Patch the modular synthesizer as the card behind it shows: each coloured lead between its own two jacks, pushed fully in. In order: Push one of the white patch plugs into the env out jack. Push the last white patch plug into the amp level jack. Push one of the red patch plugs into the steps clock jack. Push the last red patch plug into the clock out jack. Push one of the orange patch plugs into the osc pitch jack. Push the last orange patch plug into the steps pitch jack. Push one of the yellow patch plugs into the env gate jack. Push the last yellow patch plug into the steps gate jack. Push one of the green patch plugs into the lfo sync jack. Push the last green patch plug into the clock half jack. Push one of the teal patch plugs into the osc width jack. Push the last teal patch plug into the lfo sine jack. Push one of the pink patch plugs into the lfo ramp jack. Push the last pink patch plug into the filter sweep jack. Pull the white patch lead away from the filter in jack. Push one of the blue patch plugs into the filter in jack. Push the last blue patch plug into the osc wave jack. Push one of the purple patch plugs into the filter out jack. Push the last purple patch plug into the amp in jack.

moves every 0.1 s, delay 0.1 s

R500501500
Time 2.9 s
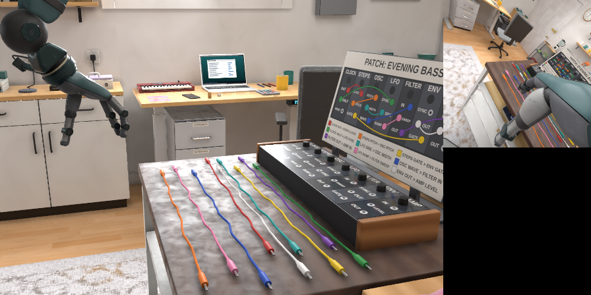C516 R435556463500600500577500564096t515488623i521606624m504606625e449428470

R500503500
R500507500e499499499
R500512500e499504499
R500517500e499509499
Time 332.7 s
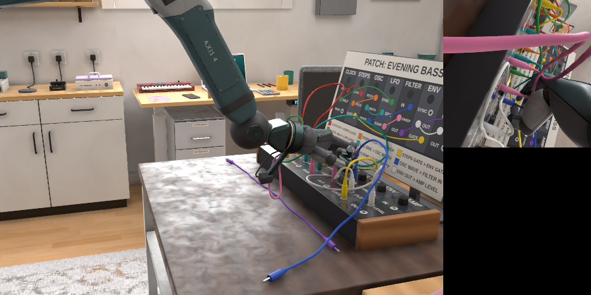C516 R569570455585537462544490589006t518532607i518562608m507544574e465478436

Rt500501500
hold
R501501500t499504499i500495500
hold
Rt499503500
Rt500502500i501495500
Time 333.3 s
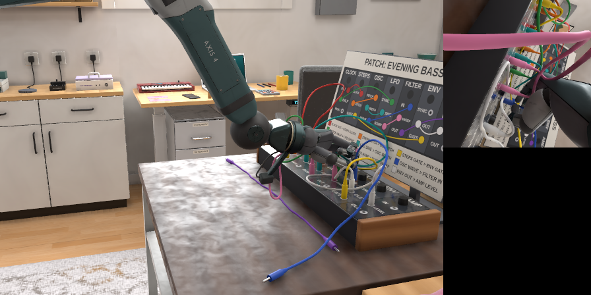C516 R569570455585537462544490589000t518536606i518557608m507544574e465478436

R500501500i501495500
Rt500497500
Rt500499500i500499500
Rt501509495i501492495m500500499
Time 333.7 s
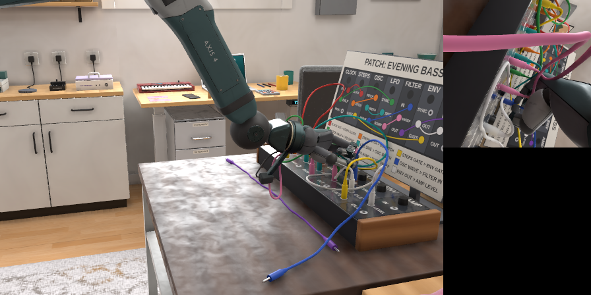C516 R569570456585537462544490589000t517535607i519553608m507544574e465478436

Rt501507497i501495497m500500497
Rt501505498i501496498
R500502500t501506497i501495497m500500497
R500504500i501494497
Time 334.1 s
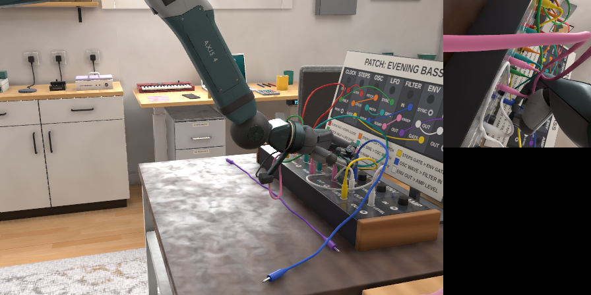C516 R569570456585537462544490589000t518536607i519553608m507544571e465478436

R500507499t501507496
R500509499
R500510499t502508496i502492496m500500499
R500511499
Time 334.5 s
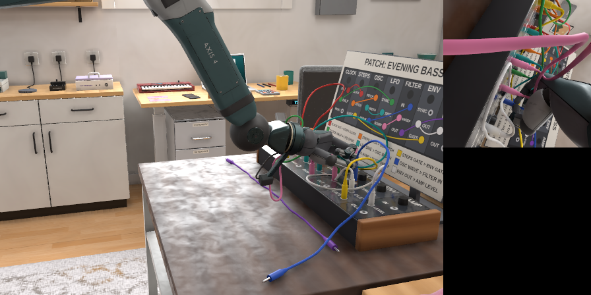C516 R569570456585537462544489589000t516536606i519553609m507544570e465479436

R500514499t502509495i501491494
R500517498
R500517498t502512494i497491494m500500499
hold
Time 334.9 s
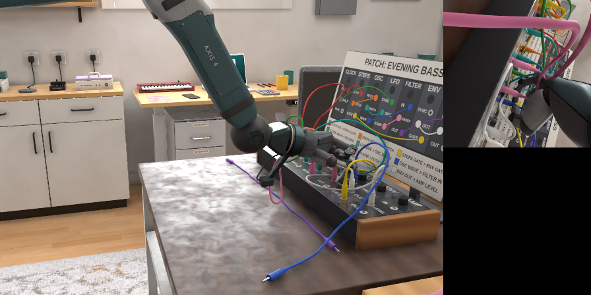C516 R570571456585537463544488589000t517535607i525552607m507544569e466480437

R498517497
Rt505513493i501490495m500500499
R500514497
Rt506514492i502489493
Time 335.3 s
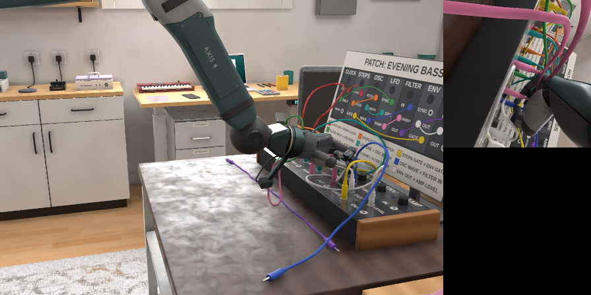C516 R569572456585537463544489589000t513536607i519552607m507544568e466481437

hold
R500513496t506515492i502488493m500500499
R500508497t506511494i501493495m500500501
R500502497t505503498i500503499m499500504
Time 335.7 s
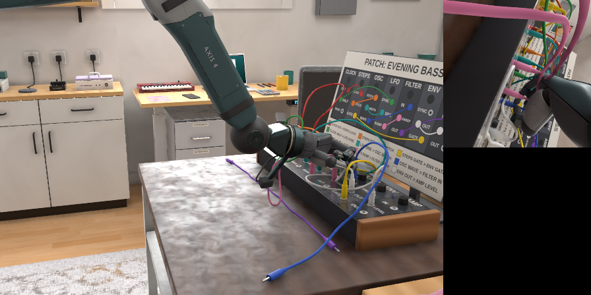C516 R569572456585537463544489589000t513536607i520552607m507544568e466481437

R500501497t504497499i498509500m499500506
Rt504496500i498511501m500500505
R501501498t503497499i497511501m500500503
R501500497t502498500i498507501
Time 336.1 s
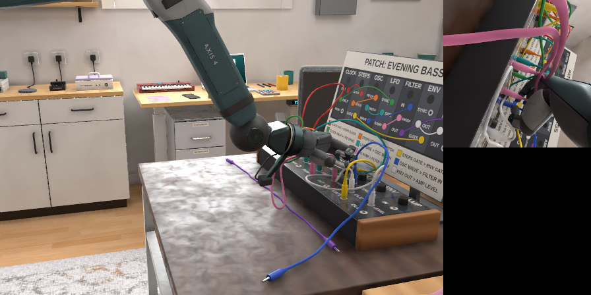C516 R569571457585538463544490589004t517533607i519559607m506544573e465479437

R501499497i498505501
R501498497t501499500
hold
Ri499500500
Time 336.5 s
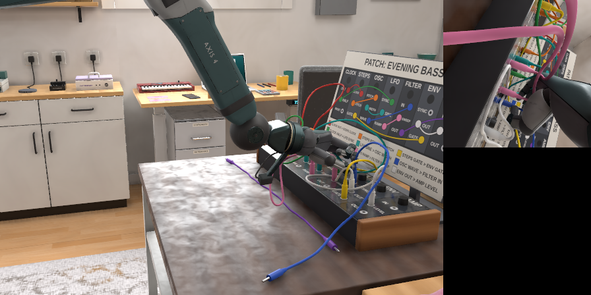C516 R569570456585537463544490589008t518532606i517565608m506544574e465479437

R500501498
Ri500499499
Ri500498499
Rt499500501
Ri500498500
R500501499i500498500
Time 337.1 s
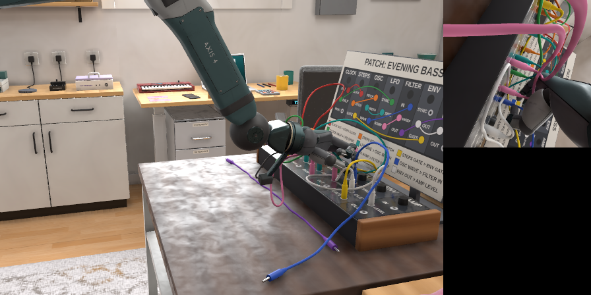C516 R569570456585537463544490589007t519531606i518564608m506544574e465479437

Rt499500500i500498500
hold
Rt499500500
hold
R500498501
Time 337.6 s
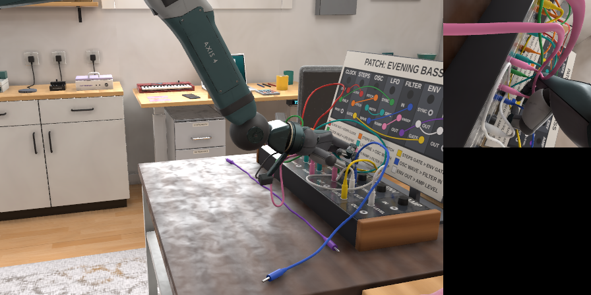C516 R569570455585537462544490589005t518533606i518562608m506544574e465478436

R498490502
R493481504502500501500t499497500i500502500
R487475507504500503500
R479474509507500507500t500498500
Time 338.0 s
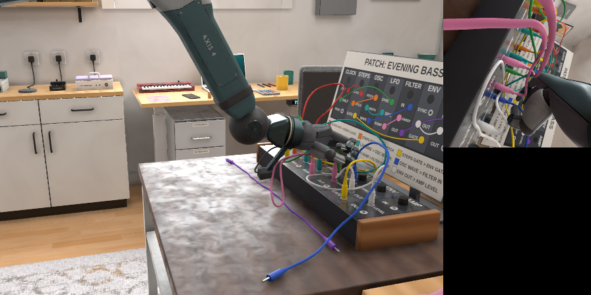C516 R568566456585538463544489589006t517532607i518562608m506544574e464474436

R473476510511501510500
R472481505513503511500
R475488497514506512500
R479493488514508512500
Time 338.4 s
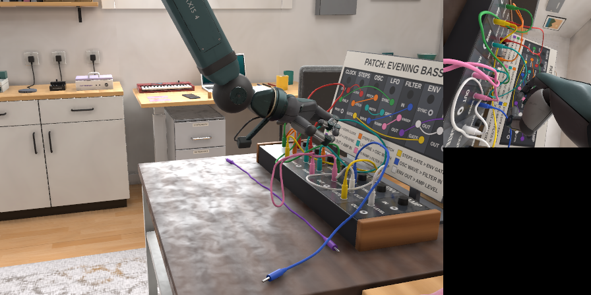C516 R557556459579552467547482586008t517530607i518564608m506544574e457459437

R482496481513509512500
R484498477513510511500
R485500475513511511500
R486501474512512511500
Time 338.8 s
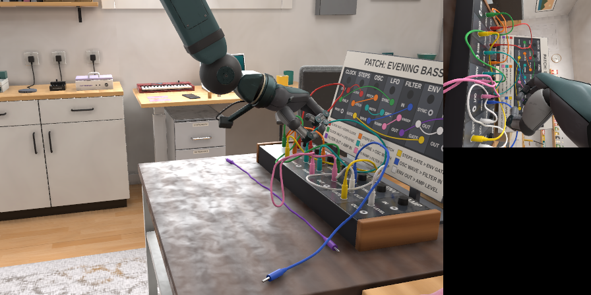C516 R549554453564571470561476575009t517530607i518564608m506544574e452450433

R487501472512512510500
R488501471511513509500
R489502471511513509500
R490502471511514509500
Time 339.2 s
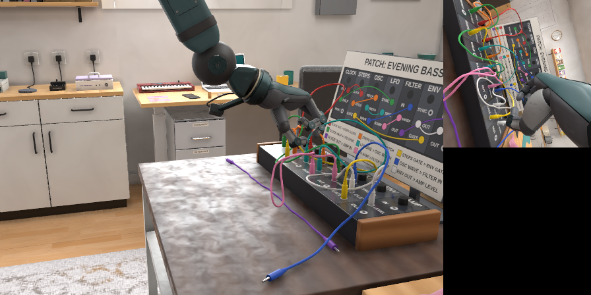C516 R542555442548584474577474559009t517530607i518564608m506544574e449445427

R489503470511514508500
R489503469511514508500
R490503469511515508500
R490504469510515507500
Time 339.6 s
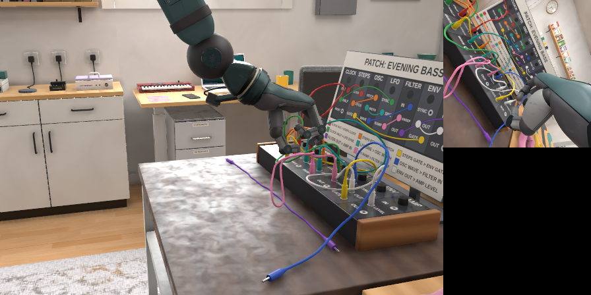C516 R537556430533592480589476538009t517530607i518564608m506544574e447441422

R490504469510515507500
R489505469510515507500
R489506469510515506500
R489507469510516506500
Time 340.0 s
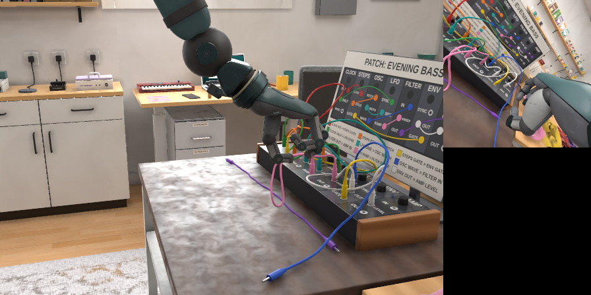C516 R533557418520597489597482514009t517530607i518564608m506544574e445440416

R489508468510516506500
R489509468509516505500
R488511468509516505500
R488516467509516505500
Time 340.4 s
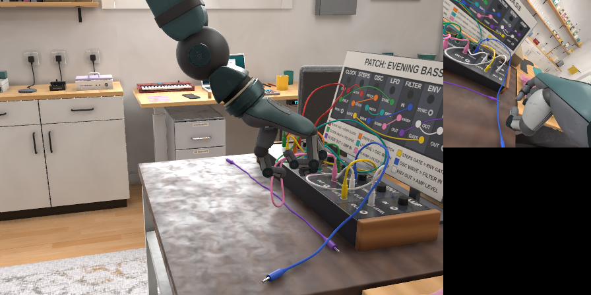C516 R528560406510599500599490489009t517530607i518564608m506544574e445439410

R487521465508517504500
R487527466506515503500
R488533470504511502500
R490534476502507501500
